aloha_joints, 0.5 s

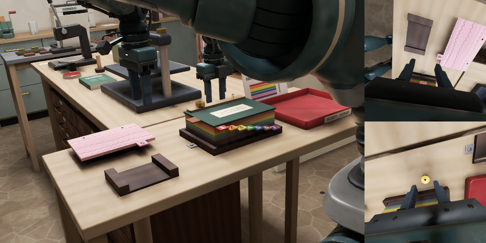R joints 95 22 -121 65 -74 65 47, 576 -177 70, 2 -1 -100, -15 -99 1, 42. L joints 112 37 -118 101 -75 73 -41, 465 171 181, 0 0 -100, 99 -14 0, 50. Torso joints 447. Base. Camera -252 615 423, 74 -58 -35, -64 -77 -8
[1.960, 0.649, -2.064, 1.760, -1.306, 1.281, -0.720, 0.46, 1.653, 0.389, -2.110, 1.142, -1.293, 1.141, 0.828, 0.38, 0.447, 0.000, 0.000, 0.000]

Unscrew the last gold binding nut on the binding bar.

[1.960, 0.649, -2.064, 1.760, -1.306, 1.281, -0.720, 0.46, 1.776, 0.371, -2.096, 1.274, -1.257, 1.205, 1.215, 0.38, 0.447, 0.000, 0.000, 0.000]
